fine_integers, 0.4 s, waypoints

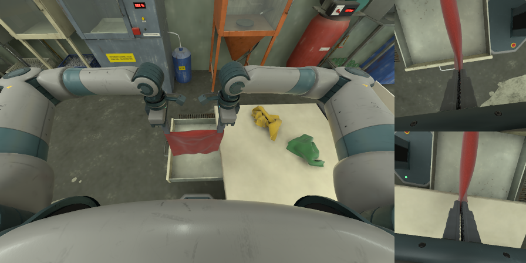R 443 -101 1064, 0 0 -100, 100 3 0, 4. L 438 133 1065, 0 0 -100, -100 -2 0, 3. Base. Head 0 58. Camera 125 1 1557, 53 0 -85, 0 -100 0
44309,-10144,106420,21910,22481,-38,365,43796,13343,106465,-22468,21927,39,290,0,0,0,-16,10113

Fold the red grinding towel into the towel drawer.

44176,-10129,100683,21851,22363,321,0,44192,13365,100670,-22379,21816,-205,133,0,-2,0,-21,10108
